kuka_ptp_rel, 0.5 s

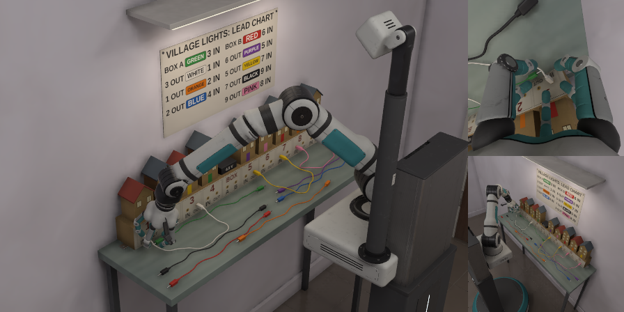R joints -50 39 87 -24 42 63, 536 470 936, 36 1 -93, 93 6 36, 55, tips 0 -36 146, 34 -11 146, 21 29 147, -21 29 147, -34 -11 146. Torso joints 667. Base. Camera -800 1597 2229, 58 -64 -50, -74 -67 1

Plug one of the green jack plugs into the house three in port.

PTP_REL {A1 5.33, A2 -3.38, A3 4.32, A4 17.66, A5 3.43, A6 -46.54}
GRIP(96.0)
SET_thumb({thumb_x 0.0, thumb_y -17.5, thumb_z 0.1})
SET_index({index_x 16.1, index_y -5.3, index_z 0.1})
SET_middle({middle_x 10.2, middle_y 14.3, middle_z 0.1})
SET_ring({ring_x -10.2, ring_y 14.8, ring_z 0.1})
SET_little({little_x -16.1, little_y -6.0, little_z 0.1})
